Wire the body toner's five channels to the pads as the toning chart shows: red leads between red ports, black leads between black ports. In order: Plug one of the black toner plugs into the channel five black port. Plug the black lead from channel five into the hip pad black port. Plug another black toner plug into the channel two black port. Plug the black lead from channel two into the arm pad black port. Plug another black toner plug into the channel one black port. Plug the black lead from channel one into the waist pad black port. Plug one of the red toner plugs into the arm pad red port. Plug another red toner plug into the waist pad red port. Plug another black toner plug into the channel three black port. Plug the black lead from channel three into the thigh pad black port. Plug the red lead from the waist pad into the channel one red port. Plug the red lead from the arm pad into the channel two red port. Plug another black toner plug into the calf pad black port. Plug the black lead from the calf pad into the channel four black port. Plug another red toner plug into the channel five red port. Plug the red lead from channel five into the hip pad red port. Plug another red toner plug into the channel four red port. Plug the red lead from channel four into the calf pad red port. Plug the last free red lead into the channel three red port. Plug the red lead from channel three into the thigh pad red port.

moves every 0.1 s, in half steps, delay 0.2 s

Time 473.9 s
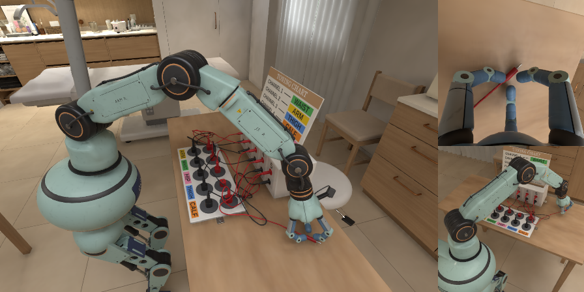C535 R564651344527593476478482404021t500481633i516509633m484509633e479544383

R500510500
hold
hold
Rt500505500i497498501m504497500
hold
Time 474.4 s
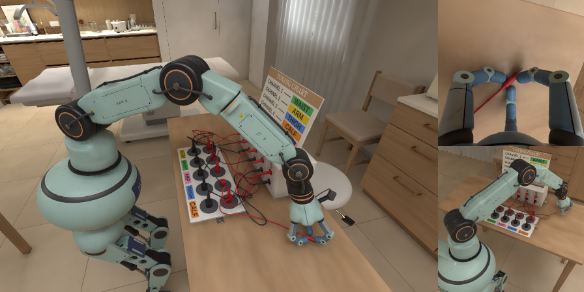C535 R565652344528593476478482404021t500482632i516509631m485509633e480545382

Rm504497500
Rt500504500i497498501m500500499
Rt500504500m500500499
Rt500499500
Rt500500499i499499500m503498499
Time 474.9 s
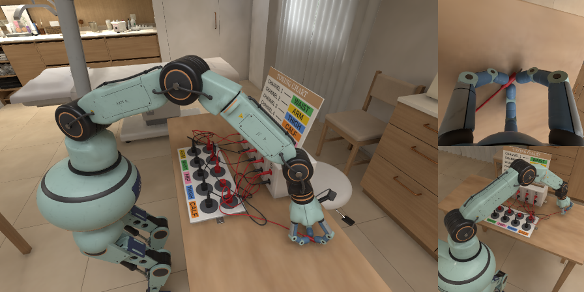C535 R565652344528593476478482404014t500488633i515509632m487508633e480545382

Rt500503498i496498499m506497497
Rt500505497i494497497m507496496
R494496504
R488484506m506495496
R486466507i500500502m504495497
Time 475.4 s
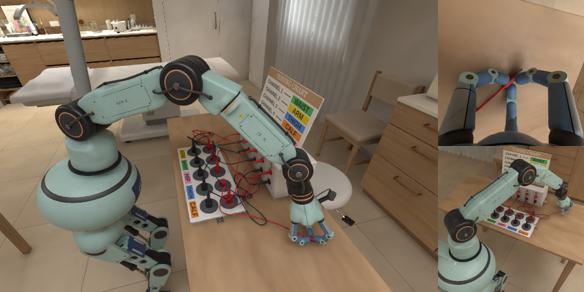C535 R565652344528593476478482404010t500488632i511507629m489508632e480544383

R484456509t500503498i503501503m503495497
R482452511
R482452511m503495497
R488470508i501501501
hold
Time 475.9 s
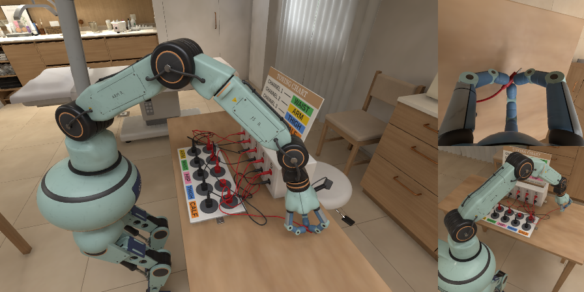C535 R560640347528593476478482404010t500488633i512507631m489507632e475533385

hold
hold
R460472503498492510500
R420444507493482520500
R405434517491474524500t500504497m503494496
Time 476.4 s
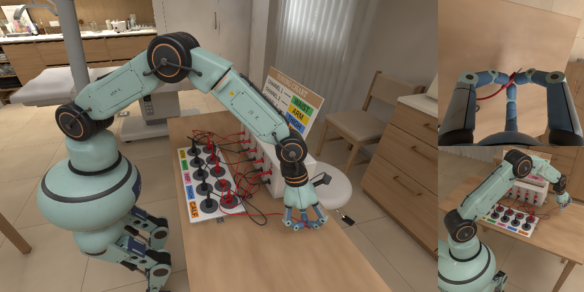C535 R556637347525594476481481404010t500488633i512507631m489507632e472529386

R407438527491468526500i499500500m504494496
R415444539491462530500t500505496i499499499m504493495
R420448551491456532500m505493495
R434460562493454532500
R445470568493450532500
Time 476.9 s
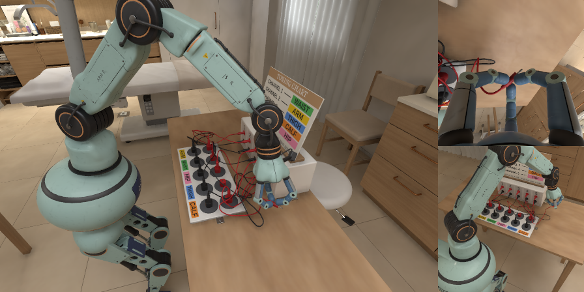C535 R530620358510596473523471407010t500488632i512507630m489507632e458510394

R459480573493448530500i500500501
R469486571493450530500
R473494571493450530500
R473500571495450530500
R473504567495452532500t500504497i501500501m504494496
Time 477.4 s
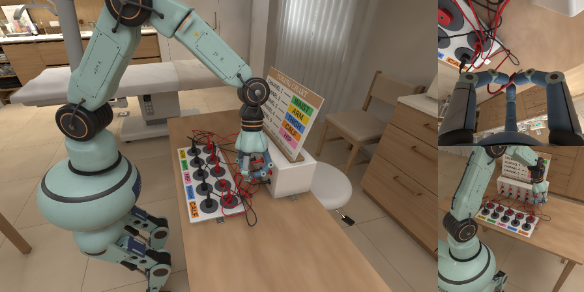C535 R521616375499595468566477429010t500488632i512507631m489507632e452505403

R470508561495452532500t500505497
R466516559495452534500t500504497i502501502m503495497
R462524555493456534500
R454542552493458538500m504495497
R448558544495464540500
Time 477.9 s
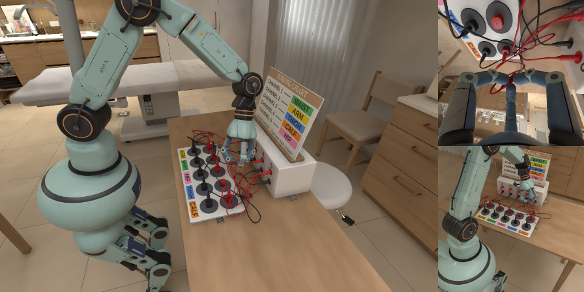C535 R510620394485589458596502471011t500488633i513507632m489507632e454506412

R455564520495476536500
R466560501495486528500
R478542491497494516500
R490520492500500508500
R496508496
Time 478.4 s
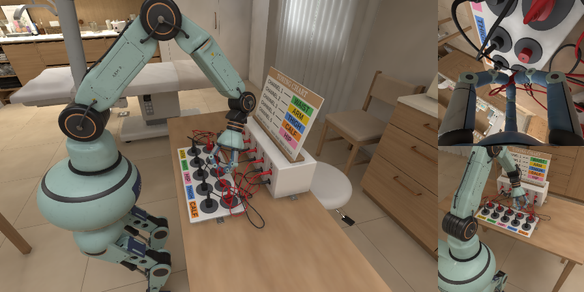C535 R500634397471582451596526487011t500488633i513507632m489507633e463516418

hold
hold
R498506510
R497514518
R500516508
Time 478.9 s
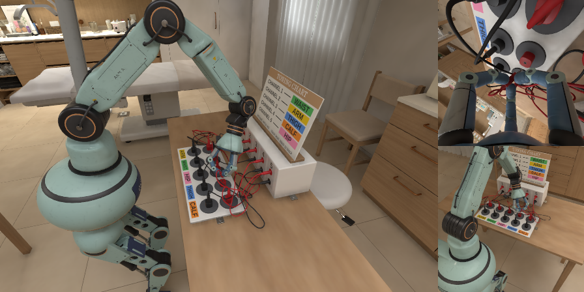C535 R500636398470582451595527487011t500488633i513507632m489507633e464517418

R502516492
R503518484t500504498i497498498m505497497
R503516486
R500508492
R500504498
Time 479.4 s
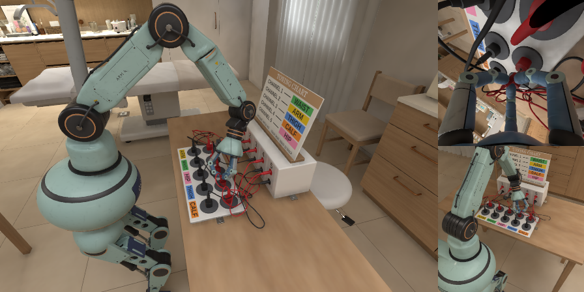C535 R500640396470582451595527487009t500488633i511506630m489507633e466520418

R502502504502498498500
R504500508506496498500
R502498512506496498500t500505497i499500500m505496496
R502500512506498498500t500503498i501501501m503496498
R504502512508498498500m502496498
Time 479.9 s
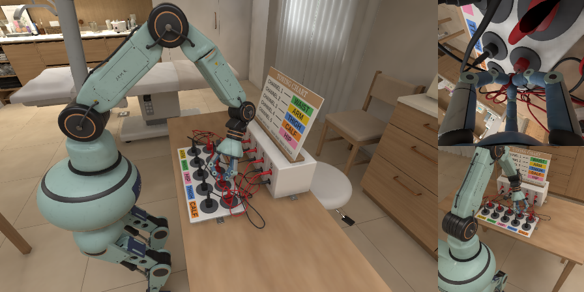C535 R501640398472584453596526490008t500488633i510505630m490508633e466519418

R506504512508496498500i501501501m503496498
R504506510t500504498i499500500m504496497
R502506506t500505497m505495496
R502506500i498499499m506495496
R500506498t500506497i498499498m507495495
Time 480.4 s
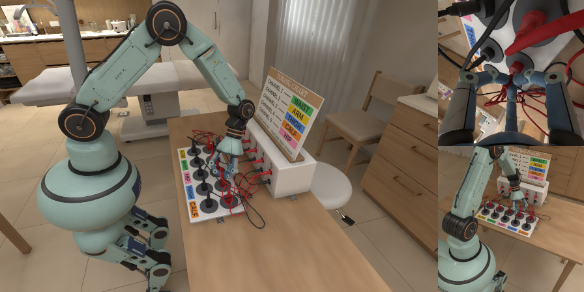C535 R502640400474586456596526493009t500488633i510506630m489508633e465518418

R498504498m507494495
Ri499499499
hold
hold
R500508500t500510494i494496496m512490490
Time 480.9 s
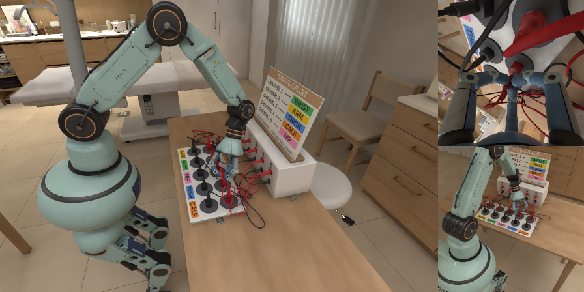C535 R502641400474586456596526493007t500489632i508505629m490509633e465518418

R500514500i493496495
Rt500503498i499499499m504496497
Rt500498500i504502502m499500500
Rt500496500i506503502m497501500
Rt500496500m496502500
R500502498t500497500i502502501
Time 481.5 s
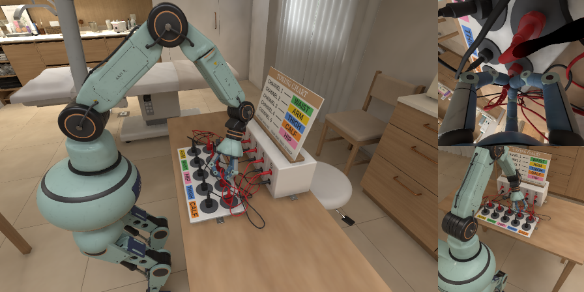C535 R502642400474586456596526493009t500487632i508504628m489509633e466519418

Rt500498500i501501501
Rt500498500i502502502m499499500
R498496500i503502503
R496478498
R494462494i502501502m500499500
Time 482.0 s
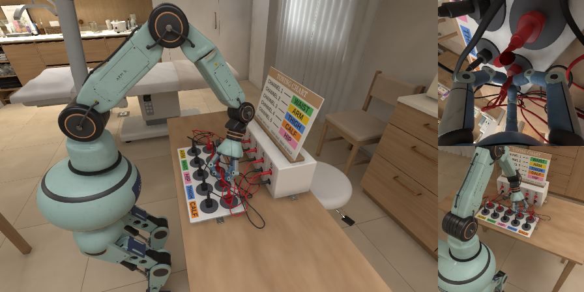C535 R502642400474586456596526493016t500483632i512507630m486510633e466519418

R496472494i502501501
R498490498
hold
Rt500505500i496498500m504497500
hold
